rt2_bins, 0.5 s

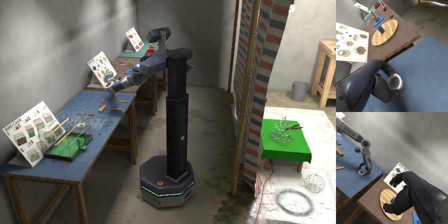R 520 -324 260, 32 28 -91, 68 61 42, 57, tips 15 11 124, 23 83 126, 6 83 126, -10 40 66, -22 40 59. L 635 -2 37, -5 6 -100, -60 80 8, 44, tips 15 -15 124, 24 -75 125, 6 -75 125, -10 -41 64, -21 -39 58. Base. Camera -1402 1731 1185, 55 -69 -46, -78 -62 -1

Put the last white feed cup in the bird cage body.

0 128 128 128 128 128 128 103 128 128 128 128 128 128 128 128 128 128 128 128 128 128 128 128 128 150 128 128 128 198 128 125 128 128 131 128 128 131 128 128 128 126 128 128 126 128 128 128
